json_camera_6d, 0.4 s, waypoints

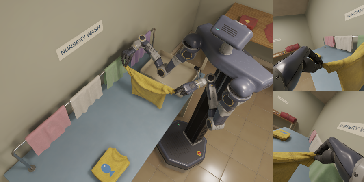R -86 -206 1530, -32 88 35, -62 8 -78, 0, tips 14 37 126, 24 50 125, 5 51 127, -10 43 56, -22 42 51. L 280 3 1381, -66 40 64, 64 -16 75, 0, tips 14 -40 125, 24 -50 126, 6 -51 126, -10 -43 56, -22 -41 51. Base. Camera 2218, 3 -61 -79
{"right": {"position": [-0.086, -0.206, 1.530], "rotation": [0.719, 0.467, -0.514, -0.615, 0.085, -0.784], "gripper": 0.000, "thumb": [0.014, 0.037, 0.126], "index": [0.024, 0.050, 0.125], "middle": [0.005, 0.051, 0.127], "ring": [-0.010, 0.043, 0.056], "little": [-0.022, 0.042, 0.051]}, "left": {"position": [0.280, 0.003, 1.381], "rotation": [-0.398, -0.905, 0.151, 0.638, -0.155, 0.754], "gripper": 0.000, "thumb": [0.014, -0.040, 0.125], "index": [0.024, -0.050, 0.126], "middle": [0.006, -0.051, 0.126], "ring": [-0.010, -0.043, 0.056], "little": [-0.022, -0.041, 0.051]}, "base": [0.000, 0.000, 0.000]}

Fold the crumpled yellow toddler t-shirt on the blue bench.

{"right": {"position": [-0.106, -0.154, 1.552], "rotation": [0.724, 0.465, -0.509, -0.612, 0.093, -0.785], "gripper": 0.000, "thumb": [0.017, 0.062, 0.117], "index": [0.021, 0.042, 0.122], "middle": [0.005, 0.040, 0.121], "ring": [-0.010, 0.042, 0.056], "little": [-0.021, 0.041, 0.051]}, "left": {"position": [0.259, 0.054, 1.402], "rotation": [-0.398, -0.905, 0.150, 0.643, -0.159, 0.749], "gripper": 0.000, "thumb": [0.016, -0.052, 0.122], "index": [0.022, -0.044, 0.124], "middle": [0.006, -0.046, 0.124], "ring": [-0.010, -0.043, 0.056], "little": [-0.021, -0.041, 0.051]}, "base": [0.000, 0.000, 0.001]}
